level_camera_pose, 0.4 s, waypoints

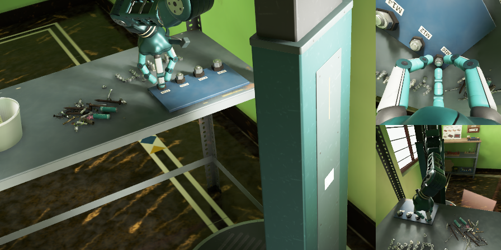R -177 828 1550, 0 100 0, -78 0 -62, 26, tips 0 -22 152, 18 11 152, -19 11 152. Base. Camera 1566, -6 54 84, 99 12 0
R456707637500600500422500438026t500500500i500500500m500500500 B500500500

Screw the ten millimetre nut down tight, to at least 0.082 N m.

R456698637500600500421500438057t500484500i514508500m486508500
